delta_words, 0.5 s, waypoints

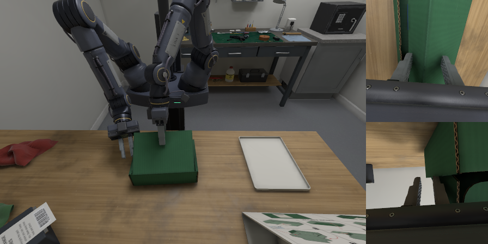R -213 478 378, 25 44 -86, 96 0 28, 20. L -84 436 418, 2 93 -37, 4 -37 -93, 50. Base. Camera 1422, -2 65 76, 100 2 0

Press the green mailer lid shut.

R left 1 down 7 away 2 tipaway 1 tipleft 1 open 1 L left 2 down 21 away 9 tipnear 12 tipright 1 close 1 B500500500
